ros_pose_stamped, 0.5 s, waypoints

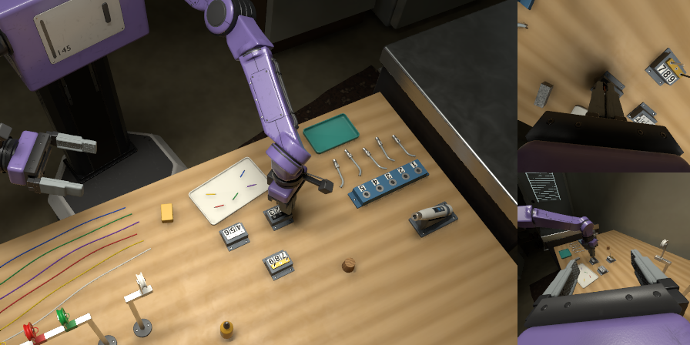R 478 -193 303, 68 72 -15, 73 -67 12, 94. L 692 166 53, 10 3 -99, 32 -95 0, 7. Camera 1080 -311 1199, -37 36 -86, 63 78 5
right_pose: {position: {x: 0.4784, y: -0.1927, z: 0.3031}, orientation: {x: -0.676, y: -0.342, z: -0.614, w: 0.220}}
right_gripper: {position: 0.0940}
left_pose: {position: {x: 0.6915, y: 0.1658, z: 0.0529}, orientation: {x: -0.985, y: -0.163, z: -0.050, w: 0.006}}
left_gripper: {position: 0.0069}

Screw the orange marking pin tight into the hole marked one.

right_pose: {position: {x: 0.4783, y: -0.1927, z: 0.3032}, orientation: {x: -0.676, y: -0.342, z: -0.614, w: 0.220}}
left_pose: {position: {x: 0.6912, y: 0.1646, z: 0.0529}, orientation: {x: -0.996, y: 0.079, z: -0.051, w: -0.002}}
left_gripper: {position: 0.0000}
